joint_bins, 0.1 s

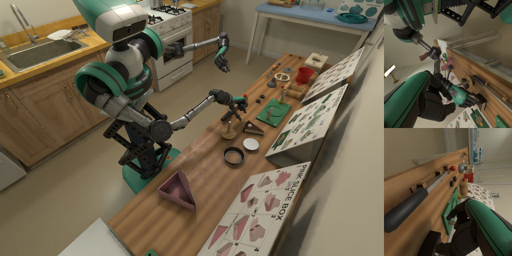R joints 56 7 -61 78 22 -53 -24, 612 94 945, 64 -20 -75, 30 95 0, 36, tips 15 11 125, 16 79 127, 6 43 74, -10 40 66, -21 39 59. L joints 24 58 0 91 123 -90 -140, 479 303 1083, 67 -58 -47, 66 75 2, 0, tips 15 -37 125, 16 -57 126, 6 -44 74, -10 -40 66, -21 -39 60. Torso joints 302. Base. Camera 568 -724 1658, -20 66 -72, 96 27 -2

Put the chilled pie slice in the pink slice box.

132 130 130 120 137 133 119 125 128 128 128 128 128 128 128 128 128 128 128 128 128 128 128 128 128 128 128 128 128 128 0 128 128 128 128 128 128 128 128 128 128 128 128 128 128 128 128 128 128 128
